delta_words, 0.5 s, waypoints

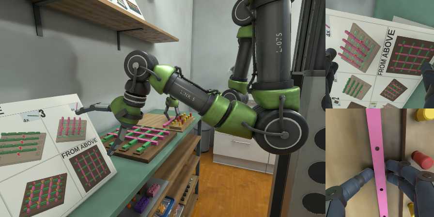R 62 309 1111, 0 100 0, 91 0 -40, 19, tips 0 -18 146, 12 18 147, -12 18 147. L -193 170 477, -81 56 17, 55 83 -12, 126, tips 0 75 145, 12 -74 147, -12 -74 147. Base. Camera 336, 0 21 98, 100 0 0

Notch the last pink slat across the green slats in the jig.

R right 0 close 19t500508499i500492499m500493499 L right 0 B500500500
